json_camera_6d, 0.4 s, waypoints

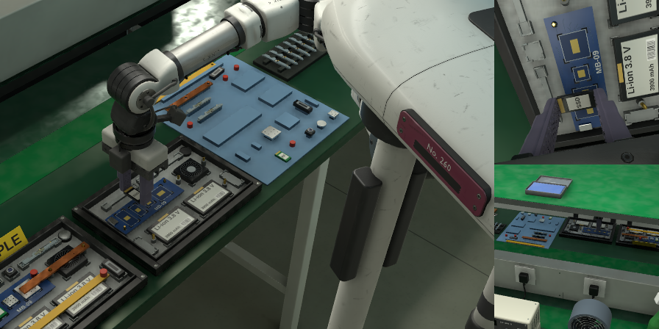R -196 45 1409, -8 74 67, 78 47 -42, 39. Base. Camera 1040, 7 -74 -67
{"arm": {"position": [-0.196, 0.045, 1.409], "rotation": [0.626, -0.487, 0.610, 0.776, 0.468, -0.422], "gripper": 0.039}, "base": [0.000, 0.000, 0.000]}

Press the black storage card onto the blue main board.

{"arm": {"position": [-0.209, 0.069, 1.387], "rotation": [0.625, -0.483, 0.613, 0.776, 0.469, -0.422], "gripper": 0.029}, "base": [0.000, 0.000, 0.000]}
